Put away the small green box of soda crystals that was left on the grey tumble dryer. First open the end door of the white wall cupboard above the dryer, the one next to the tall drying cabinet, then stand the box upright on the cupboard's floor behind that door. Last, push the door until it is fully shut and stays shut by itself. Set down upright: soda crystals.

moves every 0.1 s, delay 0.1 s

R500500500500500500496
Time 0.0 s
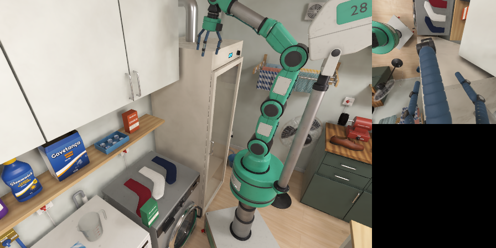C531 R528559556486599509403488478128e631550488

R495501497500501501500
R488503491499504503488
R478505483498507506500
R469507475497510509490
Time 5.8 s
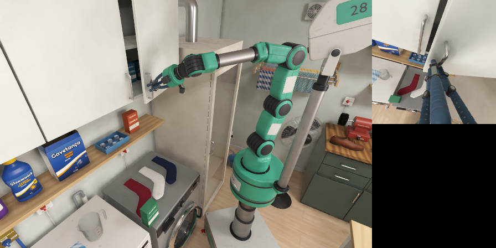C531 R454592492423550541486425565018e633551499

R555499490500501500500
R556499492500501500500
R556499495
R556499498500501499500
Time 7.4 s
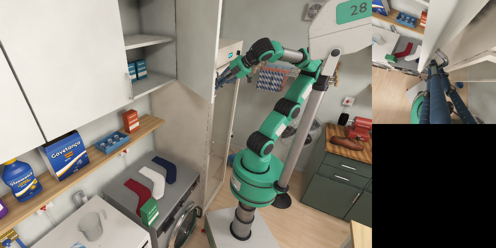C531 R544592505440571537473439575018e695579536

R533499521497502496500
R527499518
R522499516499502499500
R520499514
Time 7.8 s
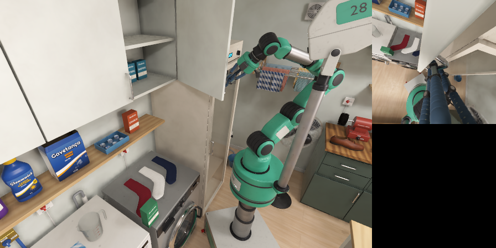C531 R557592515445576535471443577017e711586521

R517500513
R515499511
R512500509
R512500508499502500500
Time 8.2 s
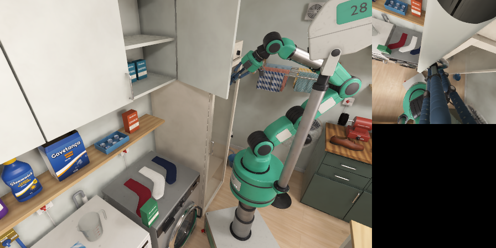C531 R564592521446576535471444577017e720591492

R511500508
R510500507
R509500506
R508500506
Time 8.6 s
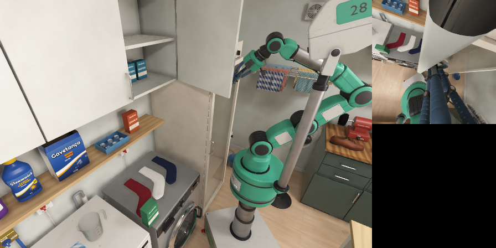C531 R568592525446576536471444577017e717593466

R509500506
R508500505
R506500503
hold
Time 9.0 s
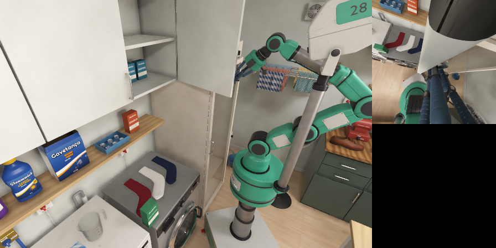C531 R570592527446576536472443577017e709594445

hold
hold
R501500497499501500514
hold
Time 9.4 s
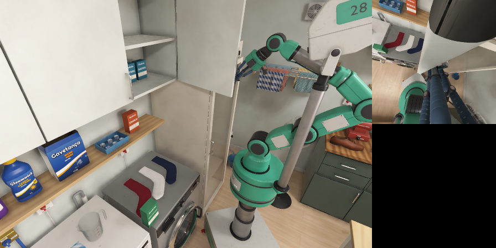C531 R570592528446576536472443577017e706594441

hold
hold
hold
hold
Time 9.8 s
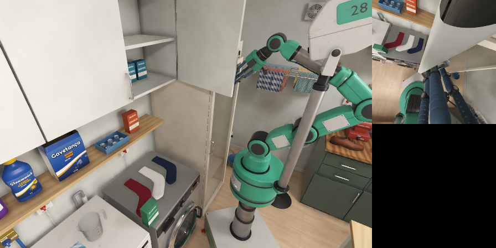C531 R571592527446576536472444578032e708594442

hold
hold
hold
R500499501
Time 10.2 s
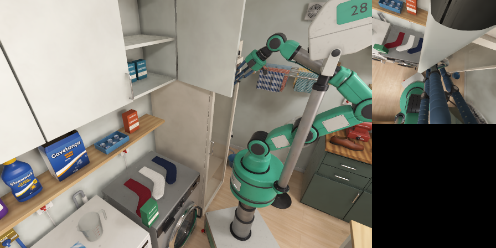C531 R571592528446576536473444578032e707594442

hold
hold
R504500498498500498500
R509500494497500495500
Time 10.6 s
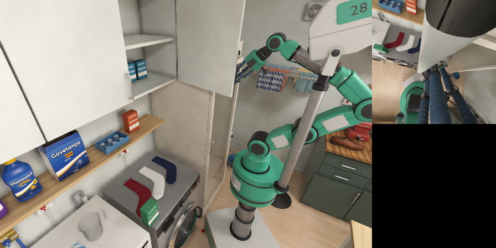C531 R571592528446576536473444578032e707594442

R516499490495500491500
R525498488492500487500
R529498482490501484500
R528498479490501483500
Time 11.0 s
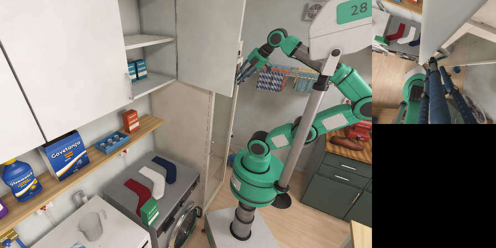C531 R579591523458586529465456583032e704590443

R522502481490500486500
R507507475490499491500
R496510471490498493505
R492513477492497496500
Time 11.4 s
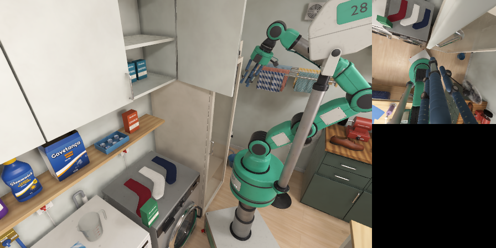C531 R585593513473595517460473587032e709586463

R484516478494496499500
R479519478495496500500
R478521481496495501511
R471528480497493502500
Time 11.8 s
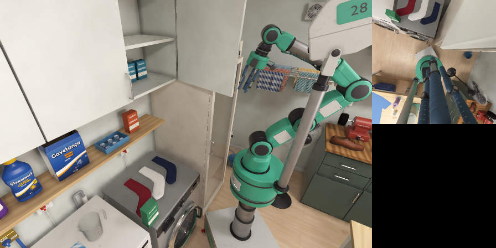C531 R580598506474596510455479587032e712585481

R466533478498491502518
R464537479498490502500
R462538480499490503520
R462539480500490503500
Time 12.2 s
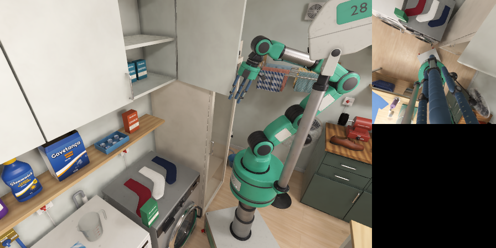C531 R565614496472596504445480581053e707580502

R462539481500490503507
R462539481500489503500
R462540480500490503507
R462539481499490504500
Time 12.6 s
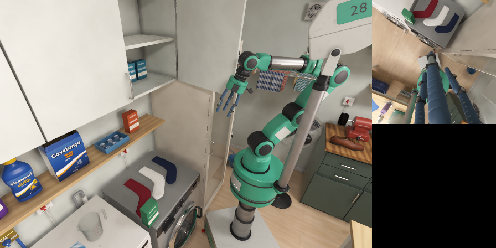C531 R551628489469595502435478573063e699575507

R462540482499491504508
R463541482500491505500e473482499
R464542484500492506507e473483499
R465542485499492507500
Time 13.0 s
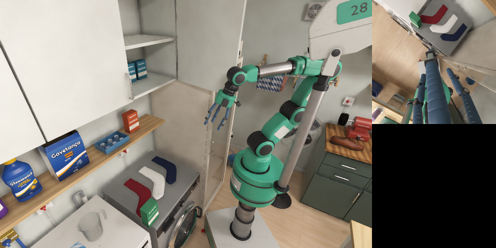C531 R536645481466594498427475564078e686568508

R465544485499493508508
R465543486499494509500
R466544487499495510507
R467545488498495511500
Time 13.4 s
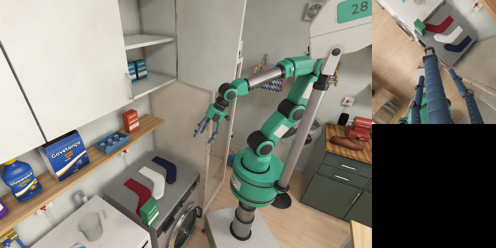C531 R519665475457590493424468556095e669560506

R468546488498495512507
R468546490498496512500e463498492
R469546490498497513508
R470547491497498514500
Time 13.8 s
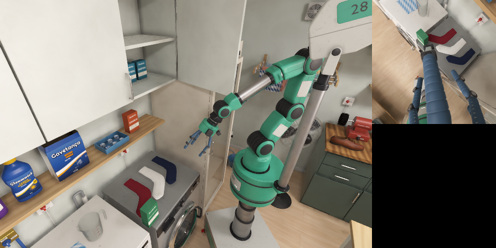C531 R506684470444582488426458552108e651558502

R471546492497498515507
R473546493497499515500
R474545493497499514506
R473545494498498514500
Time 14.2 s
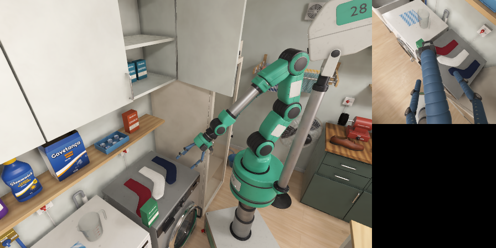C531 R495702466432571484433448552119e633558498

R471546493498496513503
R470547492499493510500
R469546491501490508500
R467545490503487506500
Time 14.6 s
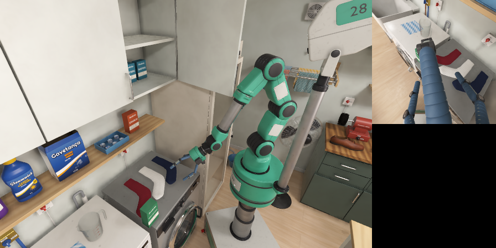C531 R483721463422559479439438550127e600565491

R466545489504484503500
R466544490505482501500
R467544490505482500500
R468544490505482500500
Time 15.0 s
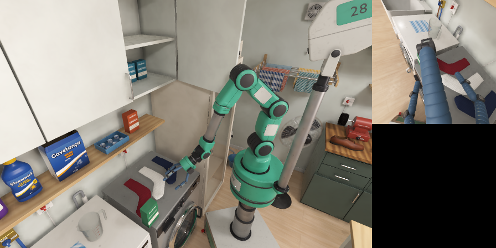C531 R469739458426557465433433532127e569578489

R470544491505482500500
R472544494505482500500
R475542495504483499500
R482534498502487499500
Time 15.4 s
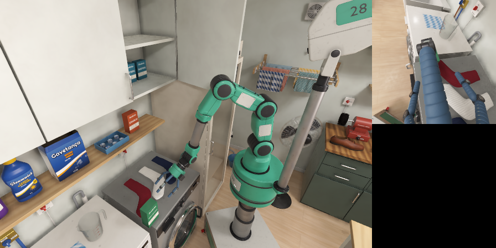C531 R456758454437561452427432509127e545592492

R488525500501491499500
R495513501501495500500
hold
hold
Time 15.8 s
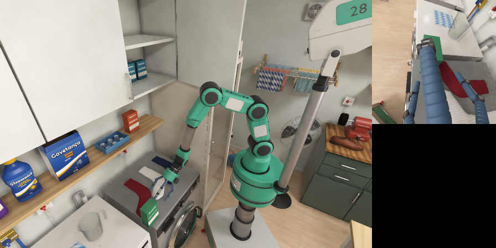C531 R450769453445563444426433496127e532602495

hold
R497506493499498501500
R494513485497495502500
R489523476495492503500
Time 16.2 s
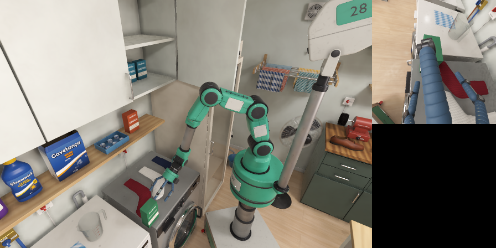C531 R450770453446562444427432495128e532603495

R486528470494489505500
R487530469494489505500
R488527471494491504500
R491520477495494503500
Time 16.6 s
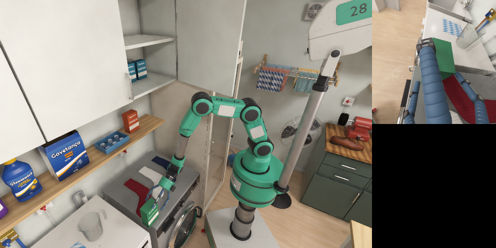C531 R445781441451555432432428491127e520618492

R493514484497496502500
R496507492
hold
hold
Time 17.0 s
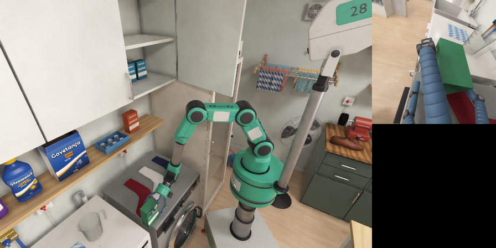C531 R442787434455550426434425490127e513628490

R501500501500500501460
R500500500500500501460
R500500500500500500460
hold
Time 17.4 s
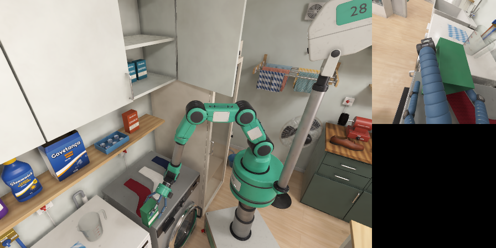C531 R442787434454550426435425490127e513628490

hold
R500500500500500500460
R500499500500500500460
R500499500500500500460
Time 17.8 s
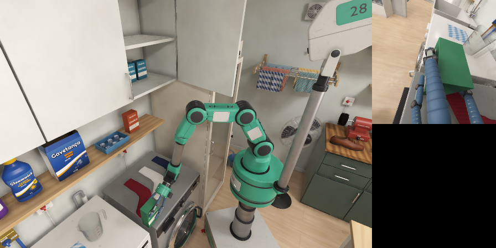C531 R442787434454550426435425490088e513628490

R500500500500500500460
R500500500500500500460
R501500500500500500460
R501500500500500500490
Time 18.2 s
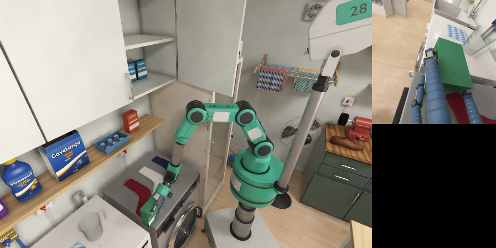C531 R442787434454550426435425490085e513628490

R501500500500500500490
R500500500500500500490
R500500500
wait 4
R500490500
R500479500
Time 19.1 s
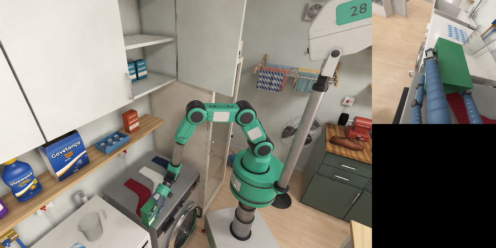C531 R442787434454550427435425489084e513628490

R499462502500502500500
R501451505500503500500
R501444510500506500500
R502442514500509500500
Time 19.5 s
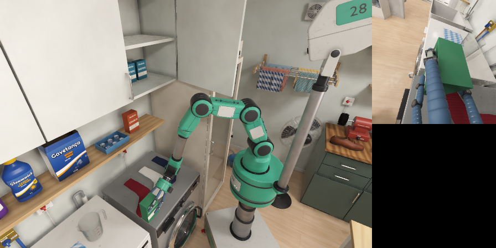C531 R442768436451551429434425493084e524611490

R502443519500512501500
R503445522500514501500
R503446525499516500500
R503446525499517500500
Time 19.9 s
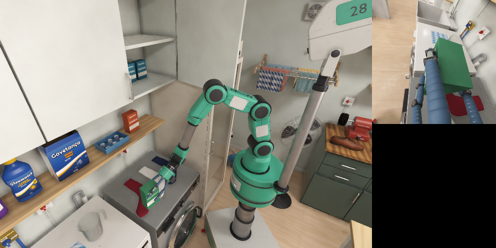C531 R443749443439550439434425504084e537597491

R503446525500517501500
R504446525501517501500
R504445525500518500500
R504445525500517500500
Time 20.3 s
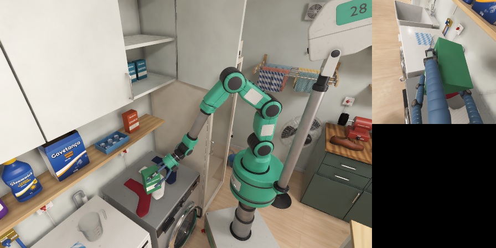C531 R445724455424550458438425523084e566577491

R503445525500517500500
R503445524500516501500
R504444521500514501500
R505442518501512500500
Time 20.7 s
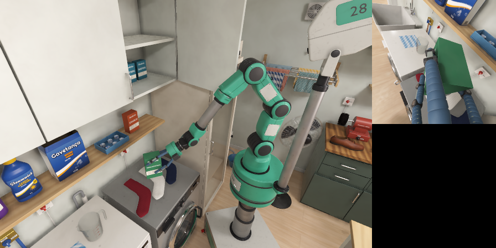C531 R447702465417550476445425536084e589567492

R505442516501511500500
R504441513500509501500
R504440509500506501500
R504439506500504500500
